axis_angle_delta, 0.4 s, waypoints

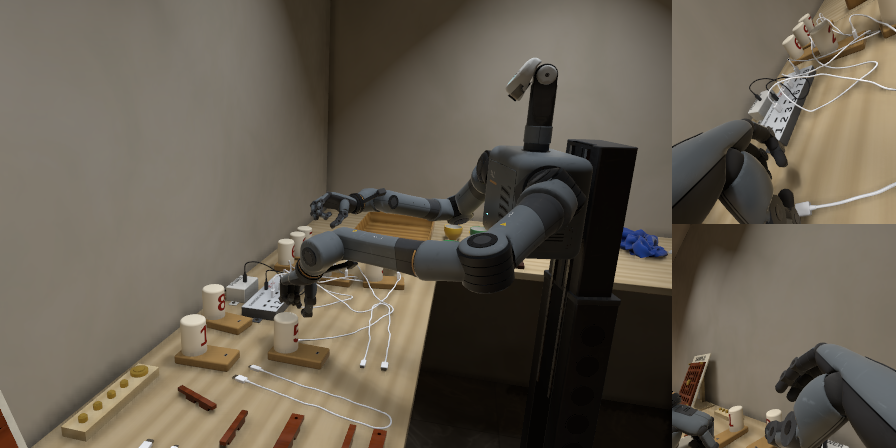R 576 -129 241, 31 82 -47, 83 0 55, 34, tips 16 22 123, 26 72 125, 6 72 125, -13 40 66. L 631 140 74, 4 -2 -100, -55 84 -4, 14, tips 17 -25 107, 26 -68 109, 6 -43 75, -13 -40 67. Base. Camera 553 1278 607, 0 -97 -26, -100 0 3

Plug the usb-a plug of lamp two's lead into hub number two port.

right position: 1.5 2.3 1.9; rotation: 0.98 -0.18 -0.05 7.0; gripper: 3.4; thumb: 0.0 0.0 0.0; index: 0.0 0.0 0.0; middle: 0.0 0.1 0.0; ring: 0.0 0.0 0.0
left position: 0.9 0.4 -3.4; rotation: 0.10 0.31 -0.95 7.8; gripper: 1.4; thumb: 0.0 0.0 0.0; index: 0.0 0.0 0.0; middle: 0.0 0.0 -0.1; ring: 0.0 0.0 0.0
base: 0.0 0.0 0.0
